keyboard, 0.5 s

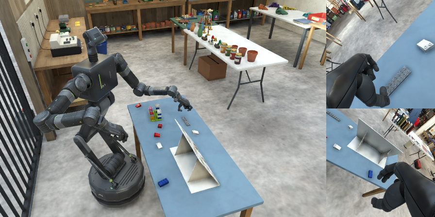R -275 894 1018, 0 100 0, 98 0 19, 48, tips 14 15 124, 24 78 125, 6 78 125, -10 40 66, -22 39 60. L 152 1158 1667, -1 100 -1, -100 -1 -4, 26, tips 16 -18 106, 16 -75 107, 6 -44 74, -10 -40 66, -22 -39 59. Base. Camera 1260, -1 56 83, 100 3 0

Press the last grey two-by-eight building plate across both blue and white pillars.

L> d9 f58 s5 q13
